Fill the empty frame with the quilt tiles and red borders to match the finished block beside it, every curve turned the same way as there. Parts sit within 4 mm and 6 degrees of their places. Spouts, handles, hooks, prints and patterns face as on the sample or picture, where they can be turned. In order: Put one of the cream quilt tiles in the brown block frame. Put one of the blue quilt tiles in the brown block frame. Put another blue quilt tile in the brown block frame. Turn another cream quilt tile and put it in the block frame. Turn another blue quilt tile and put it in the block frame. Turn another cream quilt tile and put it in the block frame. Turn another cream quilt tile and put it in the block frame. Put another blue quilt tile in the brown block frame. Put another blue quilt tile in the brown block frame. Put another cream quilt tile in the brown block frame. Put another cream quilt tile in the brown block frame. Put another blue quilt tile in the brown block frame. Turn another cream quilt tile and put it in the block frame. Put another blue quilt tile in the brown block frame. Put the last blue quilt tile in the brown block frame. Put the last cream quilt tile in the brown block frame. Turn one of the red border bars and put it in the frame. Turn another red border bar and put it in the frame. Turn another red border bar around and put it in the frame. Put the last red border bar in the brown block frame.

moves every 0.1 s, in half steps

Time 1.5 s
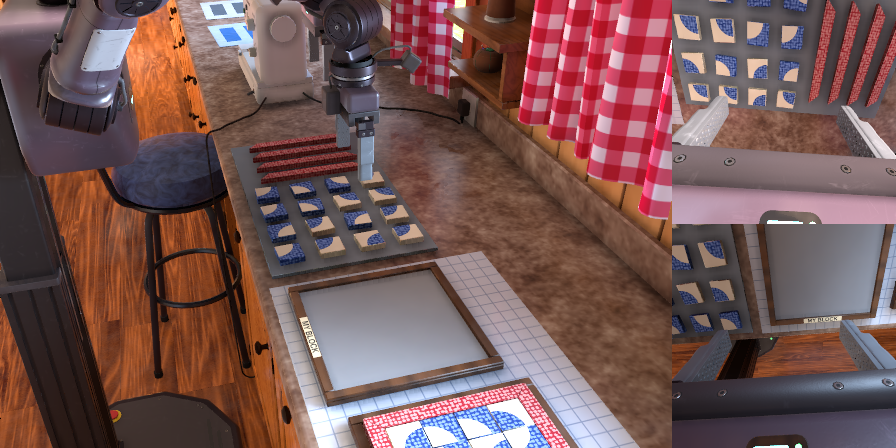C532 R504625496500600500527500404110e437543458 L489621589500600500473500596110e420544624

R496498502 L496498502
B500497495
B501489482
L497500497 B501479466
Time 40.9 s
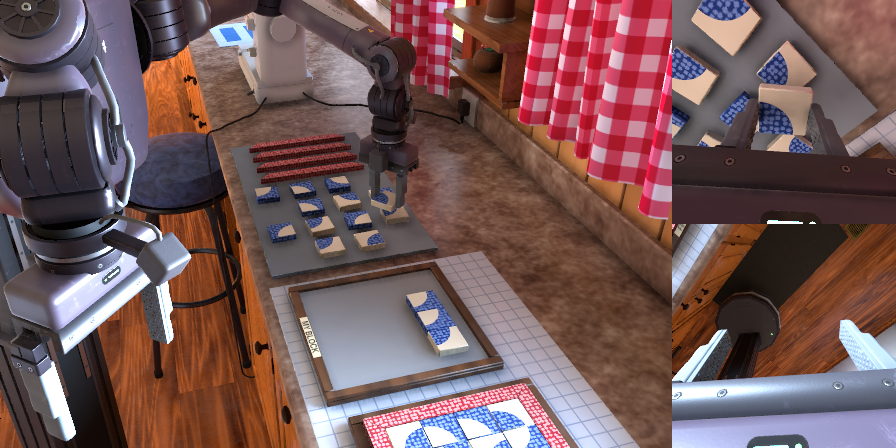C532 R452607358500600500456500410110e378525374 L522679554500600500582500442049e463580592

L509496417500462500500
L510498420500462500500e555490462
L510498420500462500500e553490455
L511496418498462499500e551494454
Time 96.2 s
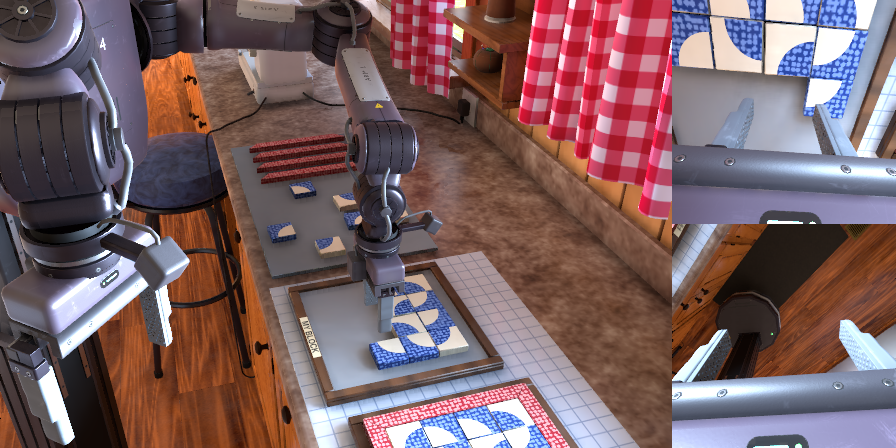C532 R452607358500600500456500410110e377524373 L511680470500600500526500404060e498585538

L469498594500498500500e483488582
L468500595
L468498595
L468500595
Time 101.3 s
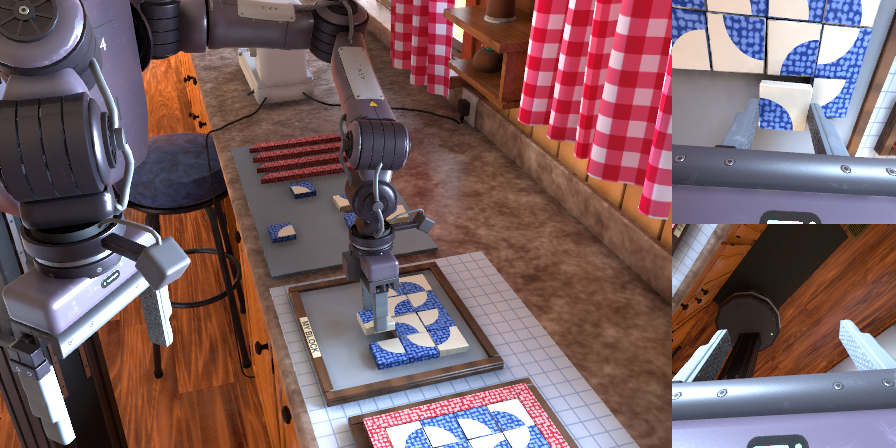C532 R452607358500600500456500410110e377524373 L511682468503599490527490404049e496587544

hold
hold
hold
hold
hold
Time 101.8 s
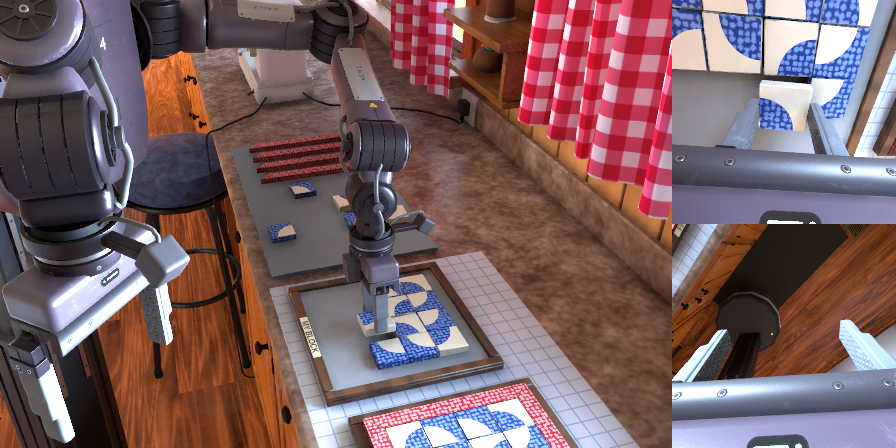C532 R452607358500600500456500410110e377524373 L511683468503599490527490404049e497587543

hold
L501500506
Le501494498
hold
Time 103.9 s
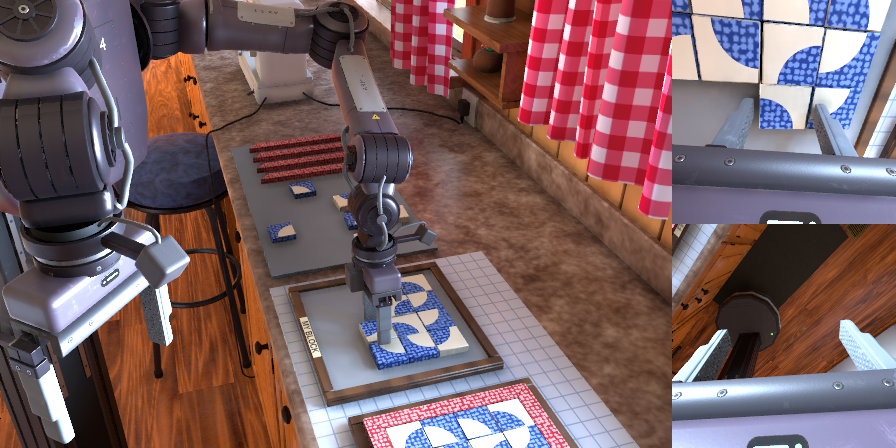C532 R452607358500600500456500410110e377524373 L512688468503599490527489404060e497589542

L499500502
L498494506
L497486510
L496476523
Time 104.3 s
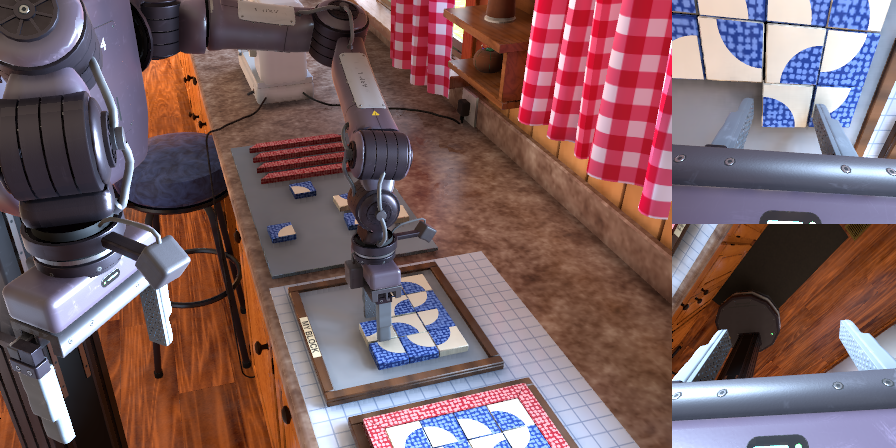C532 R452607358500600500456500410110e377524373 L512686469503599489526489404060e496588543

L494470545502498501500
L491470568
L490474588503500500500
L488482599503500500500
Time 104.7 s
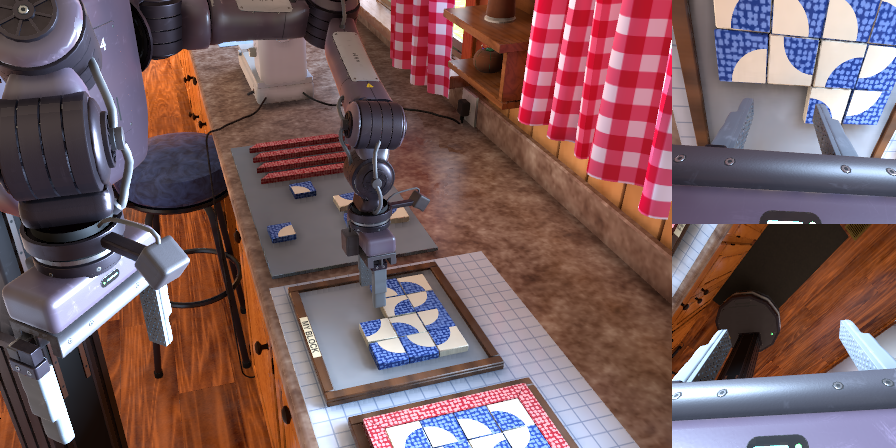C532 R452607358500600500456500410110e377524373 L510680485503600491527491404060e493584556

L487492603503498503500
L488500602e460488570
L487500601504500501500e456488565
L487500601e450490563
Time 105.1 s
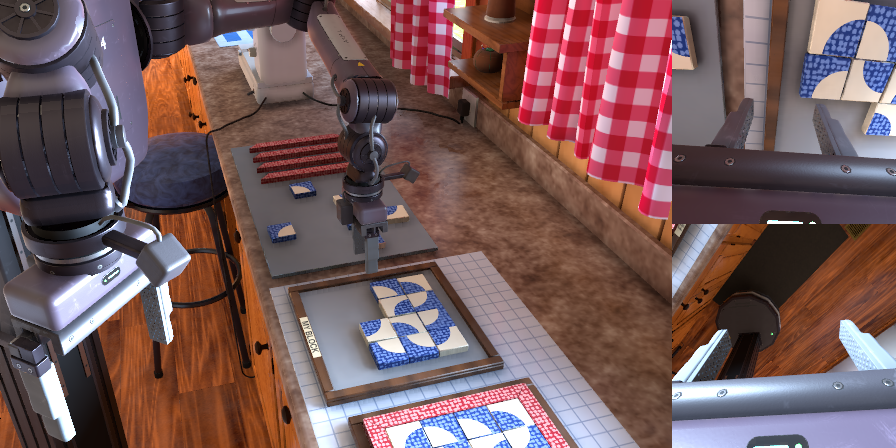C532 R452607358500600500456500410110e377524373 L508679507502600493528493404060e483582573

L487500601503498500500
L487500601503498500500
L487498601504498501500
L487498601
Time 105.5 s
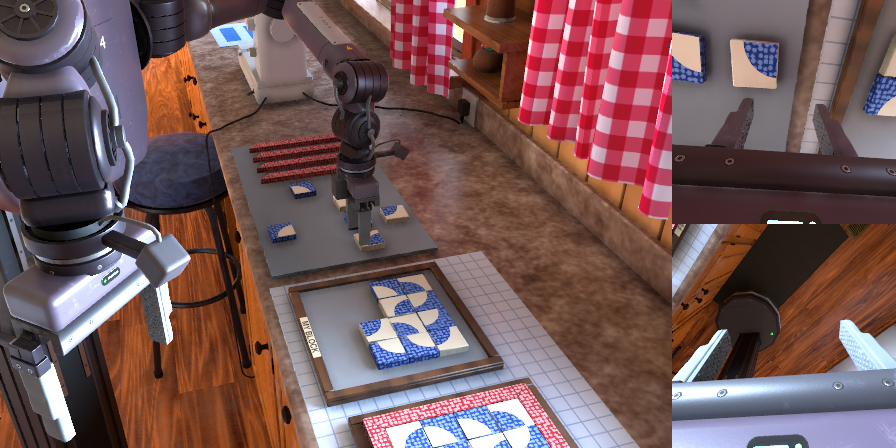C532 R452607358500600500456500410110e378524373 L506679529502600496529495405060e469580588

L487498601503498503500
L487500601
L488500599503500500500
L488502599504500501500e443496525
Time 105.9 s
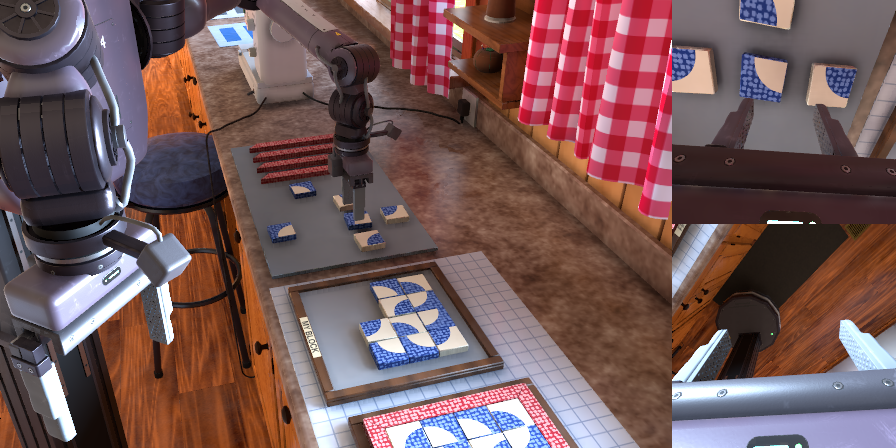C532 R452607358500600500456500410110e378524373 L503680552501600497530497405060e454578597

L487506601504498501500e447498521
L487510593e458496517
L488516583503498500500e470494511
L490516565e485500506
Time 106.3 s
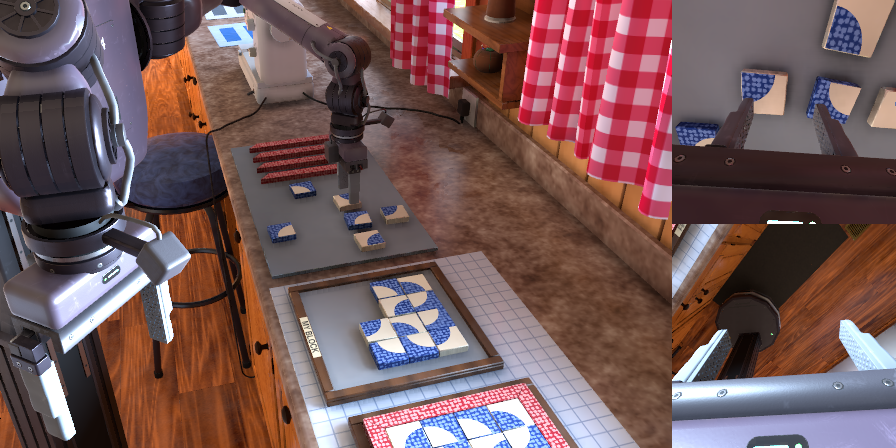C532 R452607358500600500456500410110e378524373 L501683572500600499531499405060e444577600

L492512540502500501500
L496508520
hold
hold
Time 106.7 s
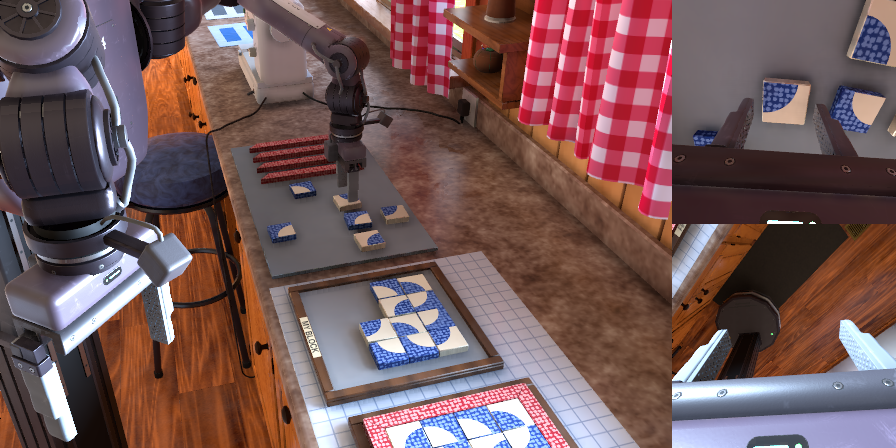C532 R452607358500600500456500410110e378524373 L501685576500600500531500405060e442577601

hold
hold
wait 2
L497498497
L495498496
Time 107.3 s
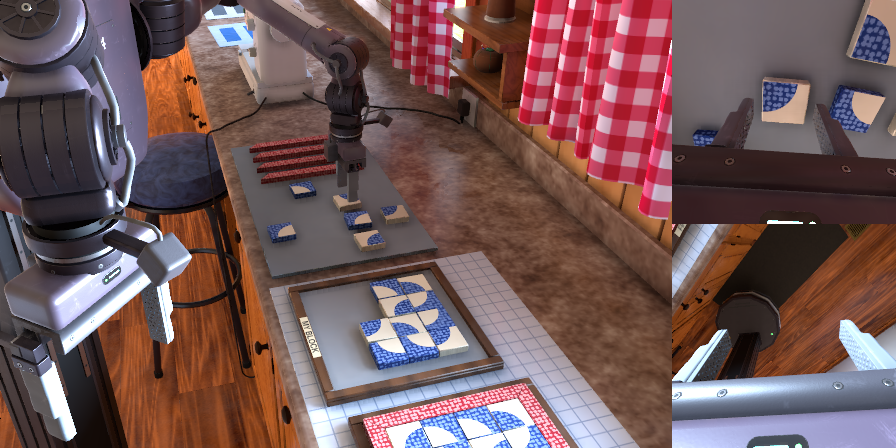C532 R452607358500600500456500410110e378524373 L501685576500600500531500405060e442577601

hold
hold
hold
L498508499
L498518499
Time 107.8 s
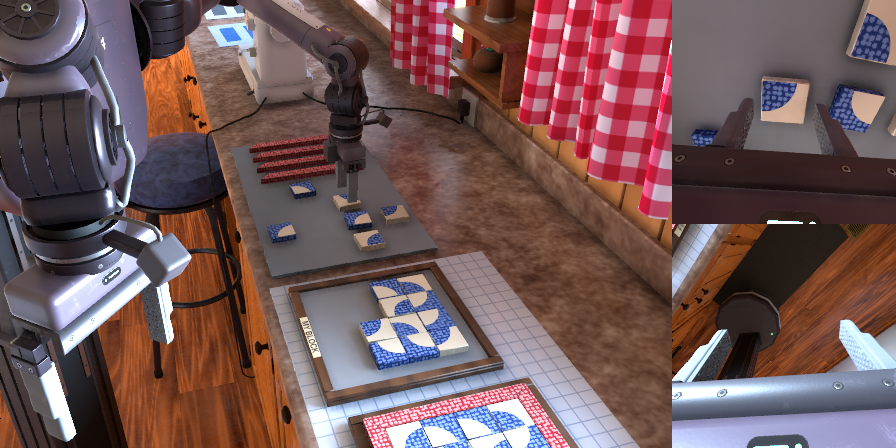C532 R452607358500600500456500410110e378524373 L501685576500600500531500405060e443577601

L498520499
L497514500
L497506500
L497500497501500498500
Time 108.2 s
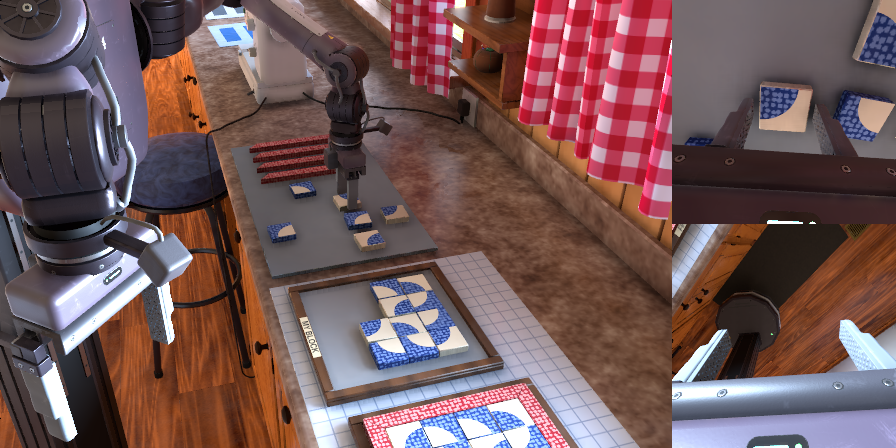C532 R452607358500600500456500410110e378524373 L501689576500600500531500405060e444577600

L497498497
hold
L497498500500500500484
hold
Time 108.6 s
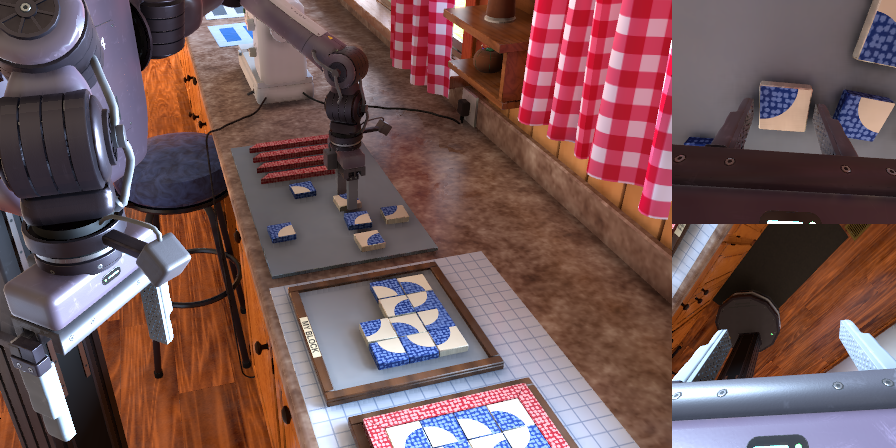C532 R452607358500600500456500410110e378524373 L501689576500600500531500405060e444577600

hold
hold
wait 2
L498496499500500500494
L498488499
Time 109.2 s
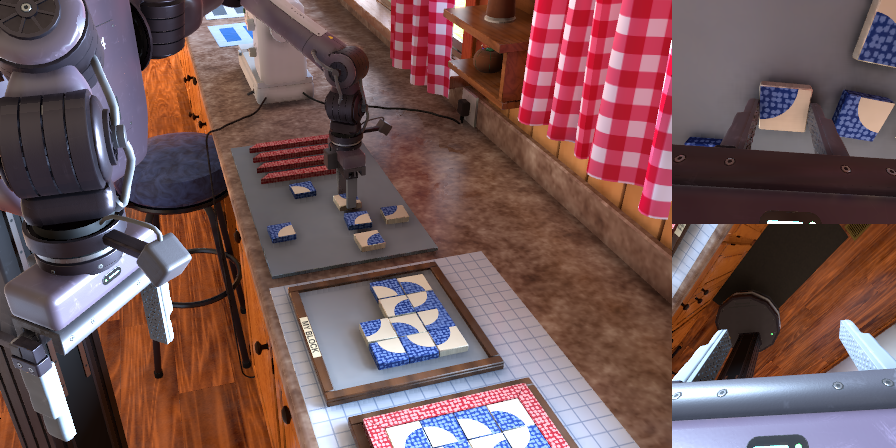C532 R452607358500600500456500410110e378524373 L501689576500600500531500405049e444577600

L498478493
L498466480
L501458462498500499500
L503462437
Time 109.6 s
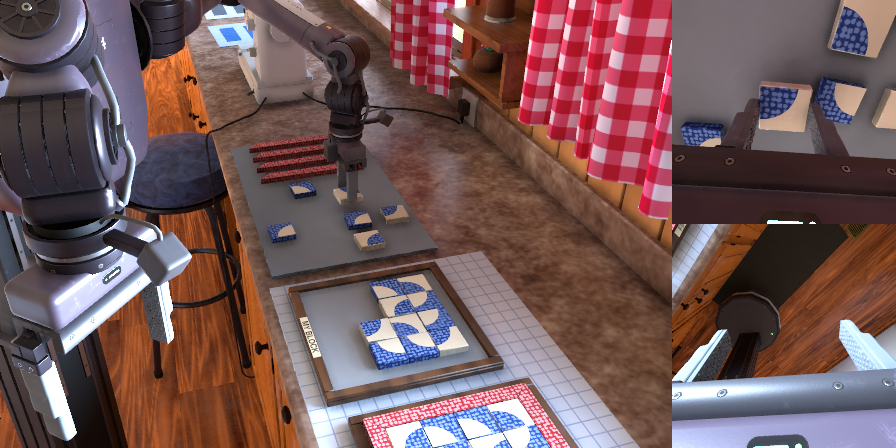C532 R452607358500600500456500410110e378524373 L501681570501600499531499405049e443576601

L505472416497502500500
L507486401497502500500
L506496396496502499500
L506498396
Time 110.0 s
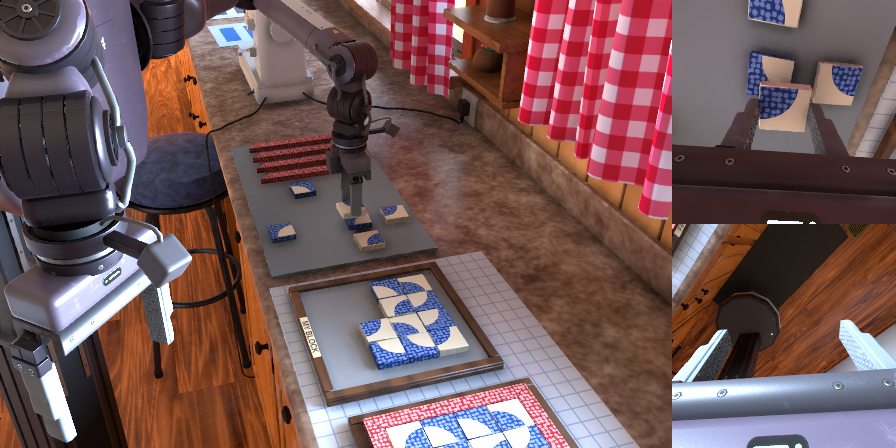C532 R452607358500600500456500410110e378524373 L503679548501600497530497405049e452578597

L505498397497502497500
L505498397497502497500
L506498396496502499500e578506453
L506498396
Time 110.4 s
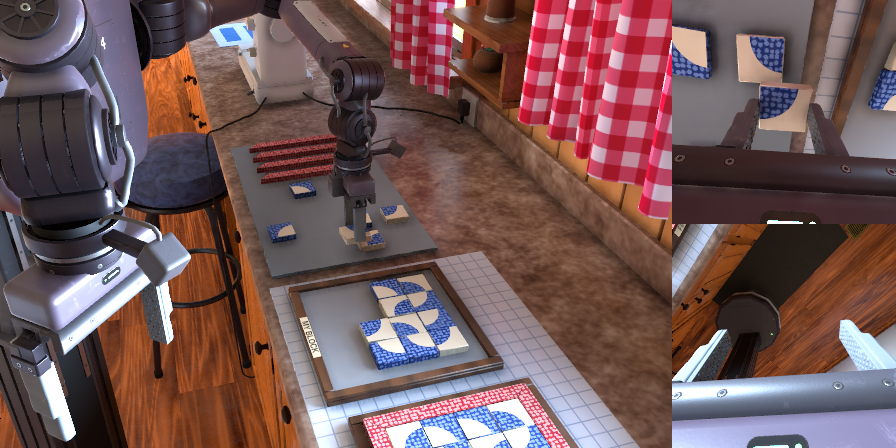C532 R452607358500600500456500410110e378524373 L505679525502600495529495404049e468580589

L509498396496500499500
L506500396496502499500
L506498399496502499500
L505500397496502499500
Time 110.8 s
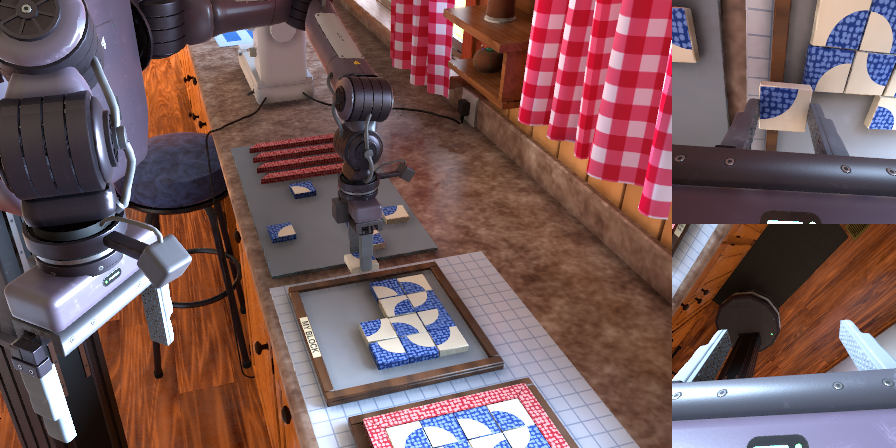C532 R452607358500600500456500410110e378524373 L507679502502600492528492404049e482581574

L506506399
L507510407497502497500e546510419
L504514423e535508430
L502510447497500497500
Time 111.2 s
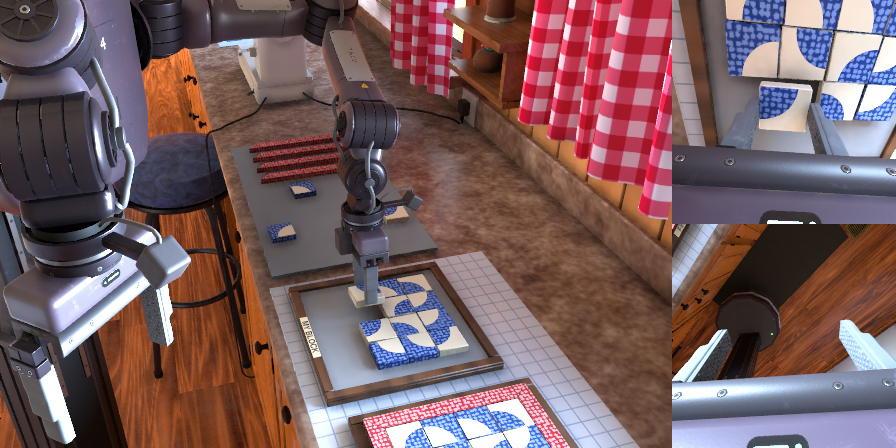C532 R452607358500600500456500410110e377524373 L508682483503600491527491404049e492584558

L500508469
L499504486
hold
hold
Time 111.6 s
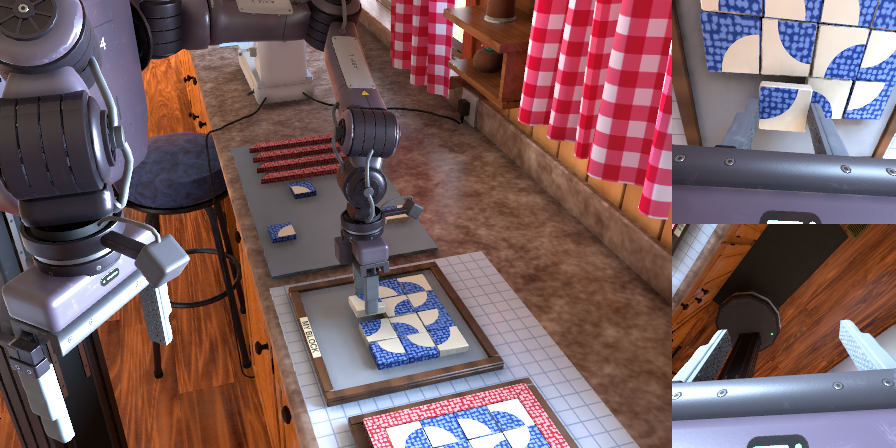C532 R452607358500600500456500410110e377524373 L508683480503599490527490404049e494585554

hold
hold
hold
L499498504
L501498506
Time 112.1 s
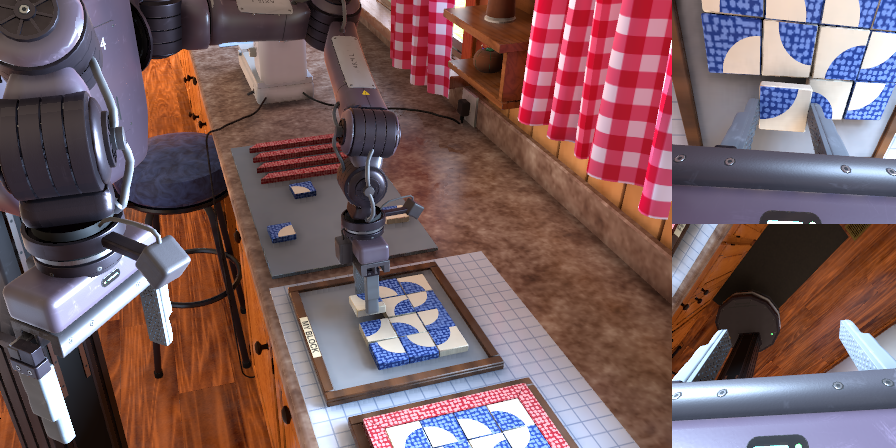C532 R452607358500600500456500410110e377524373 L508683480503599490527490404049e494585554

hold
hold
hold
L497508500
L497518500502500501500
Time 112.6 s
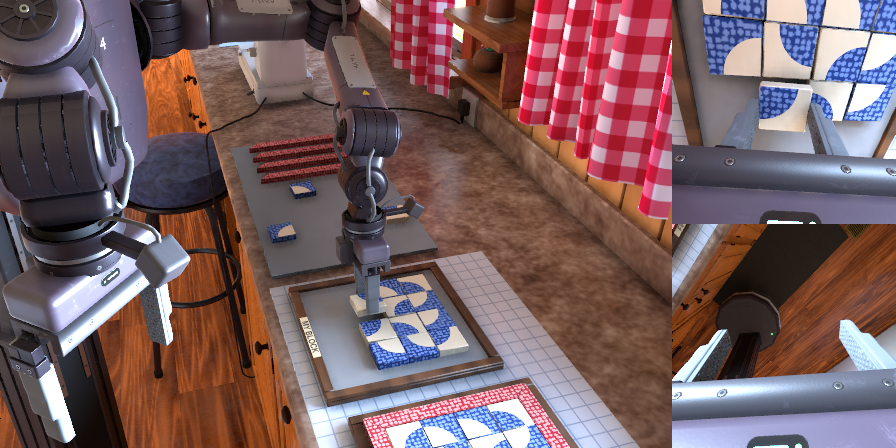C532 R452607358500600500456500410110e377524373 L508683480503599490527490404049e493585554

L500520500
L503516500
L502510501
L500504500
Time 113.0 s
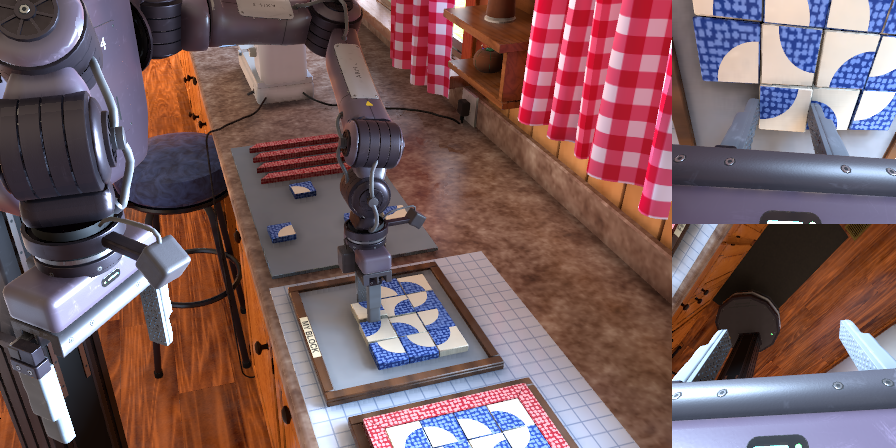C532 R452607358500600500456500410110e377524373 L509687480502600491527491404049e494587552

hold
hold
hold
L499500502500500500511
hold
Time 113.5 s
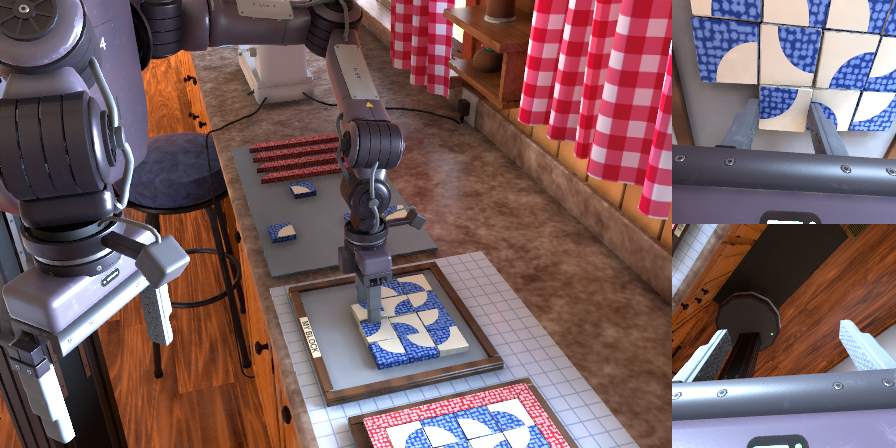C532 R452607358500600500456500410110e377524373 L509687480503600491527491404049e494587552

hold
hold
hold
hold
L497494503
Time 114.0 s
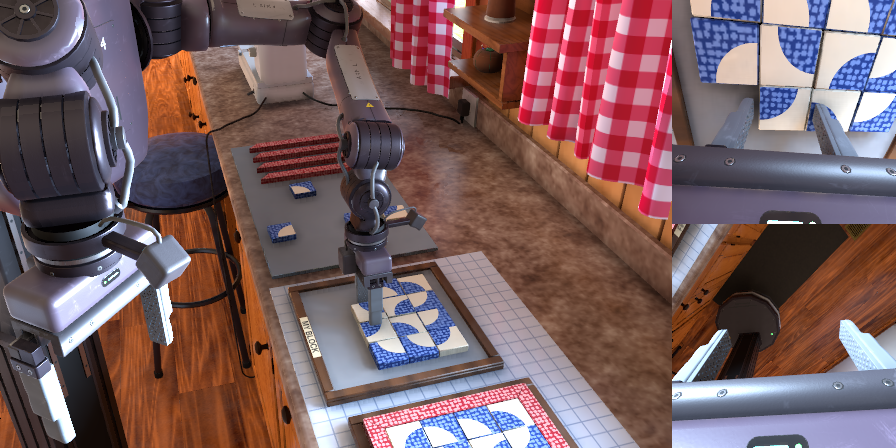C532 R452607358500600500456500410110e377524373 L509688480502600491527491404060e494587552

L495486509500498500500
L493476520500492500500
L488470537500484500500
L481470557500476500500
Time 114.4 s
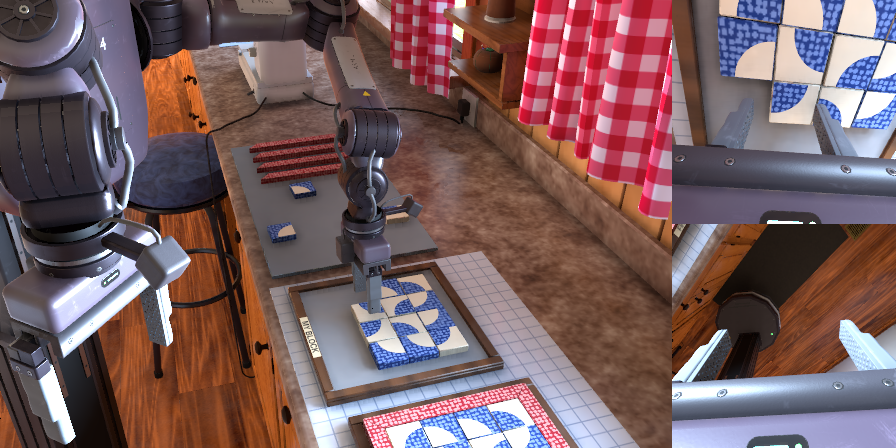C532 R452607358500600500456500410110e377524373 L508683484503600491533491406060e492585557

L476476576502470501500
L474484585502466501500
L474492585502464501500
L472498586503464503500
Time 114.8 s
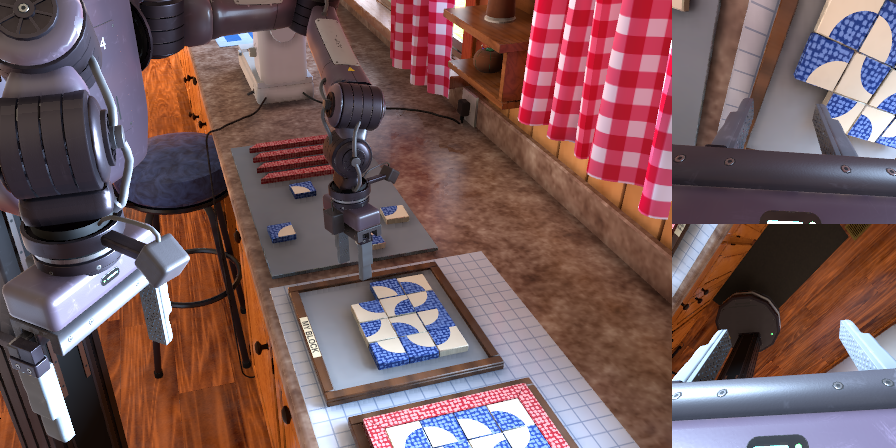C532 R452607358500600500456500410110e377524373 L503679501504600493555492417060e483583573

L474500585503464503500
L472500586502464501500
L472500586502466501500
L471500585502464501500
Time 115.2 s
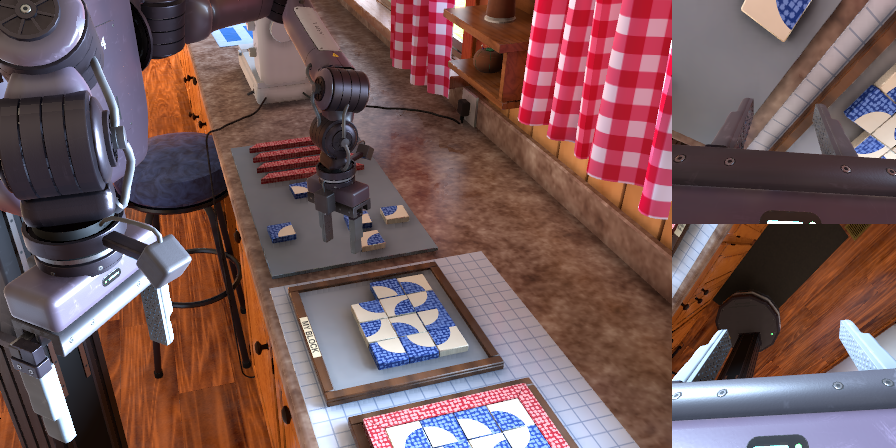C532 R452607358500600500456500410110e378524373 L497680520505600496576494435060e470581587

L472498584502464501500
L472498584503466503500
L472500584503466503500
L472500586502464501500e422486534
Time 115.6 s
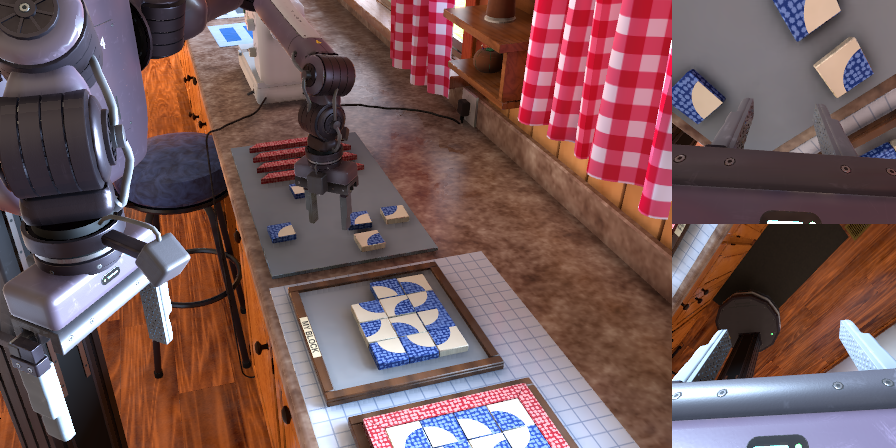C532 R452607358500600500456500410110e378524373 L492680539504600498591496458060e454577597

L472498586500464503500e419490529
L472498584500464503500
L471498582502464501500
L469500584502464501500
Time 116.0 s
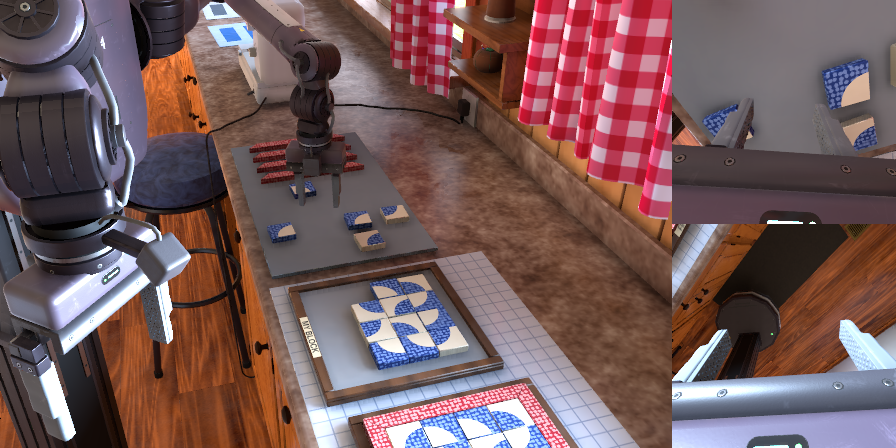C532 R452607358500600500456500410110e378524373 L486679558503600499599497485060e436574602

L472500584500464503500
L472502584500466503500e446492502
L472506584500464503500e450494500
L473510579499466502500e460496498
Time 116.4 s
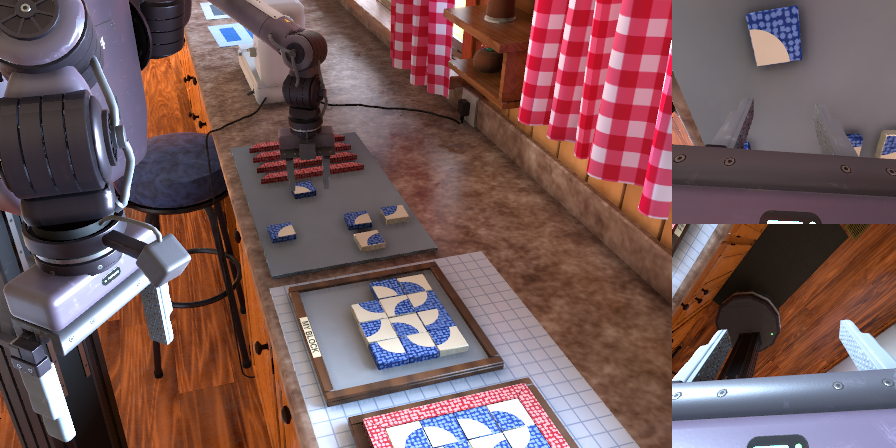C532 R452607358500600500456500410110e378524373 L480680577501600500599499512060e422572603

L475516570500470500500e467498499
L481516554502478501500
L488514534502486501500
L490510518500492500500
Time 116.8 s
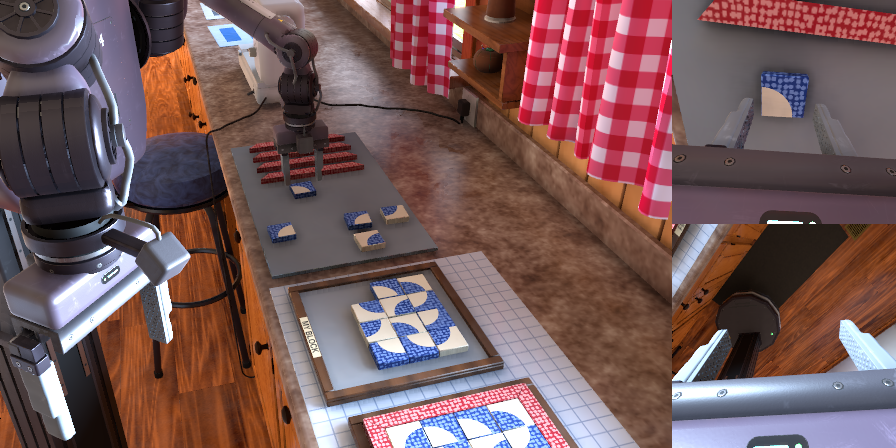C532 R452607358500600500456500410110e378524373 L476684589500600500596500530060e417571603

hold
hold
hold
L497498500
hold
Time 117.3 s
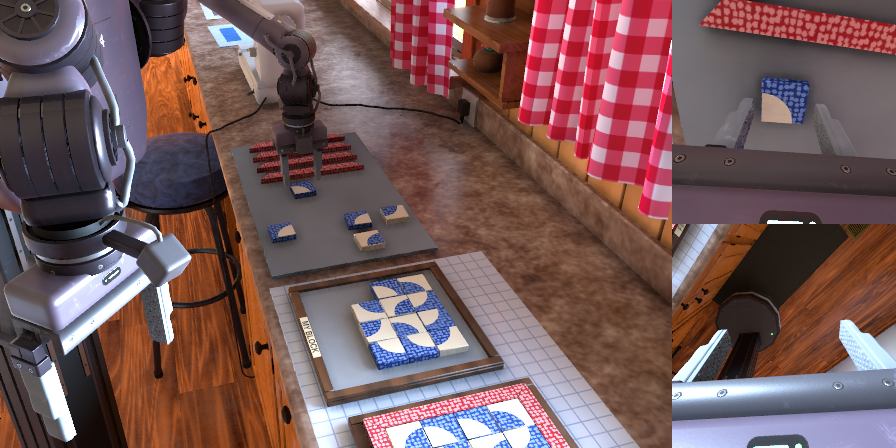C532 R452607358500600500456500410110e378524373 L476684590500600500595500531060e417571603

hold
L498498499
L497498497
L497498497
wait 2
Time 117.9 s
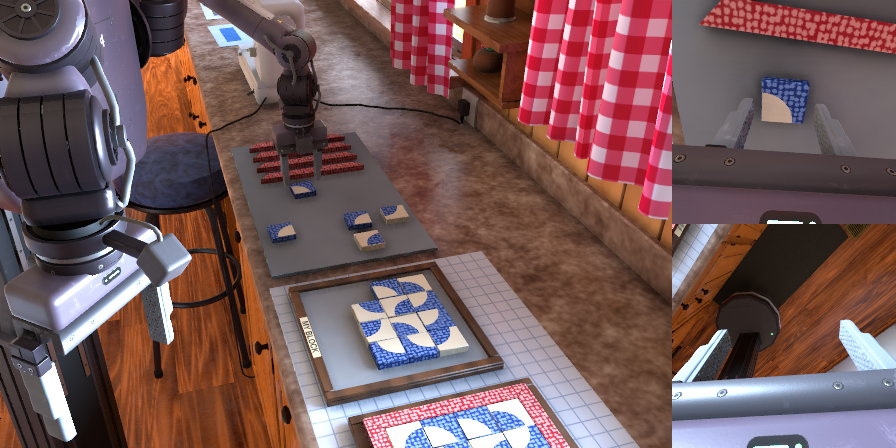C532 R452607358500600500456500410110e378524373 L476684590500600500595500531060e417571603

L498510499
L498520499
L498520499
L498514499
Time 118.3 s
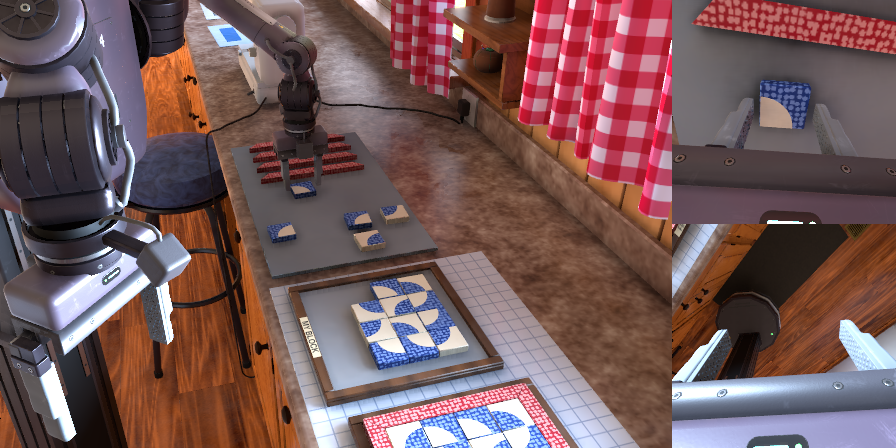C532 R452607358500600500456500410110e378524373 L476688590500600500595500531060e419572603

L497508500
hold
hold
hold
hold
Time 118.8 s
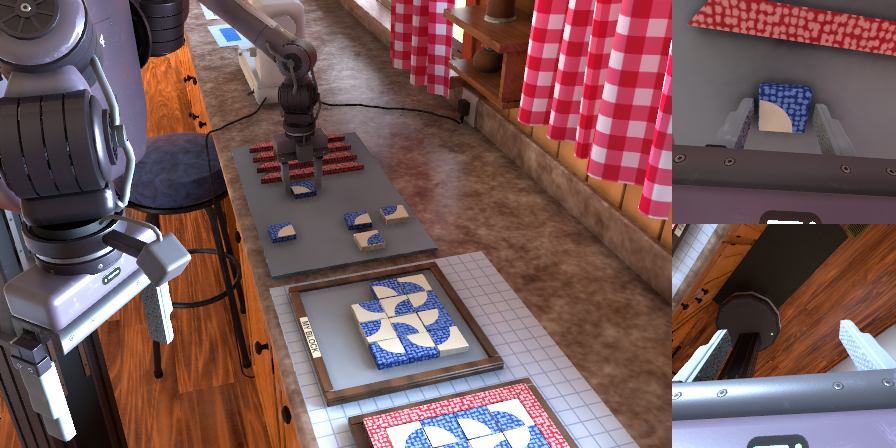C532 R452607358500600500456500410110e378524373 L476689590500600500595500531060e420572603

L498498499500500500484
hold
hold
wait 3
L496496499500500500494
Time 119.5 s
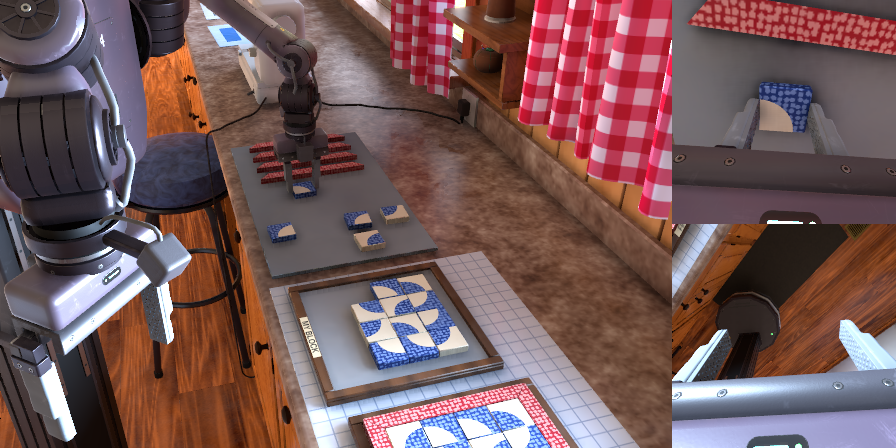C532 R452607358500600500456500410110e378524373 L476689590500600500595500531049e420572603

L497488497
L499478494
L504466480
L508460462501500498500e496504499
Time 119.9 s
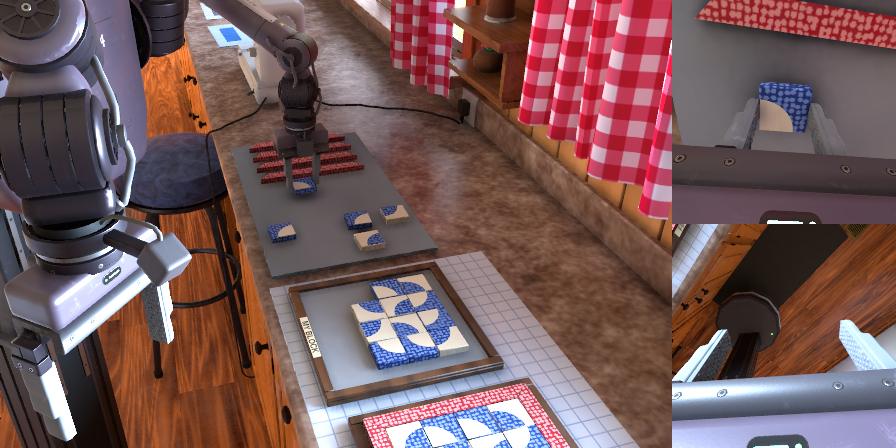C532 R452607358500600500456500410110e378524373 L477685588500600500595500531049e418571603

L517464436
L522472414501502498500
L528484401501502496500
L530494395
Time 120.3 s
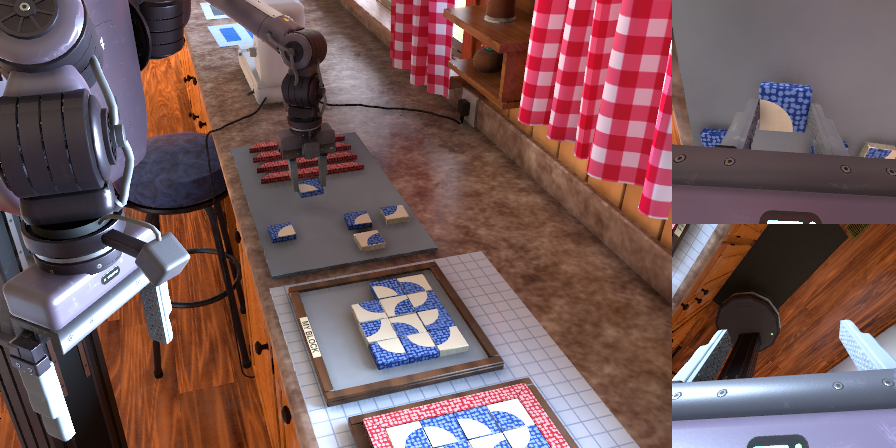C532 R452607358500600500456500410110e378524373 L482679570502600501595498530049e425573603

L531498393500502497500
L530500395500502497500
L529500394501502496500
L529498394
